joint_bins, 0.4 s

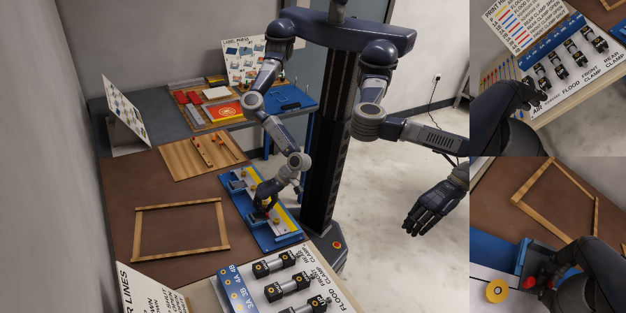R joints -21 62 -91 48 35 -87 118, 503 82 63, 0 -1 -100, 78 -63 0, 0, tips 18 44 121, 23 53 124, 5 62 125, -10 43 56, -22 42 51. L joints 26 87 90 72 -54 -107 -115, 401 560 273, 0 0 -100, -92 38 0, 96, tips 15 12 123, 21 -106 124, 4 -106 125, -13 -107 122, -28 -104 102. Torso joints 734. Base. Camera 1257 632 1014, -58 -55 -60, -68 73 -1

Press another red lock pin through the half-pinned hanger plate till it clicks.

130 128 128 132 127 126 129 4 128 118 132 129 134 130 128 138 131 128 128 128 128 128 128 128 128 128 129 128 127 127 255 128 128 128 128 128 128 128 128 128 128 128 128 128 128 128 128 128 128 128
